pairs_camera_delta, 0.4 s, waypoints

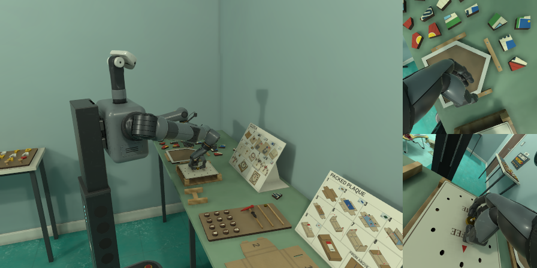R -23 213 1844, 4 96 28, -99 7 -8, 9, tips 17 28 108, 25 63 109, 6 43 74, -13 40 67. L -61 63 2079, 43 84 -33, 26 -46 -85, 29, tips 17 -24 124, 26 -69 125, 6 -70 125, -15 -70 121. Base. Camera 830, -2 -95 -32

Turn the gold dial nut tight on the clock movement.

R: position x=+1 y=+0 z=+1 rotation rx=+0.7 ry=+10.1 rz=+3.4 grip=-5 thumb thumb_x=+1 thumb_y=+4 thumb_z=-2 index index_x=+0 index_y=-4 index_z=-3 middle middle_x=+0 middle_y=+0 middle_z=-3 ring ring_x=+0 ring_y=+0 ring_z=-3 | L: position x=+0 y=+0 z=+0 rotation rx=+0.1 ry=+0.1 rz=+0.3 grip=-1 thumb thumb_x=+0 thumb_y=+0 thumb_z=+0 index index_x=+0 index_y=-1 index_z=+0 middle middle_x=+0 middle_y=-1 middle_z=+1 ring ring_x=+0 ring_y=+0 ring_z=+0 | base forward=+0 left=+0 turn_left=+0.0
